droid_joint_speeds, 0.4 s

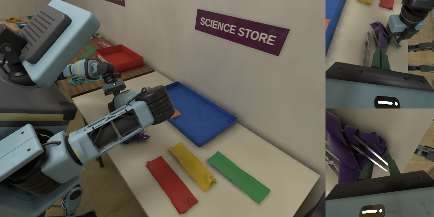R joints 135 13 -123 113 94 -48 169, 393 -10 16, -3 15 -99, -96 -27 -1, 38. L joints 94 46 -65 108 104 -66 -43, 479 87 127, -7 -71 -70, -100 10 -1, 2. Torso joints 367. Base. Camera 119 -638 714, 53 58 -62, 75 -66 2

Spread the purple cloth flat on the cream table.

[0.05, 0.03, 0.05, 0.02, 0.09, -0.06, -0.02, 0.65, 0.00, 0.02, 0.01, -0.01, 0.02, -0.01, -0.03, 1.00, 0.000, 0.000, 0.000, 0.000]
